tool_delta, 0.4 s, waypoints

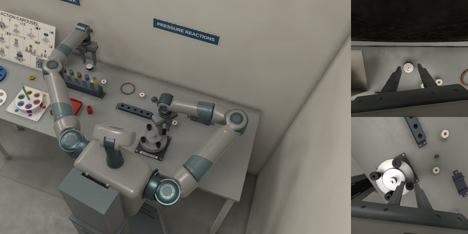R 34 1511 934, -1 100 0, 83 0 56, 36. L -440 1561 1452, 0 100 0, 98 0 -18, 57. Base. Camera 1623, 5 83 56, 100 -6 0

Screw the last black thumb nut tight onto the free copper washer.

R501501500500500521473 L500500500 B500500500
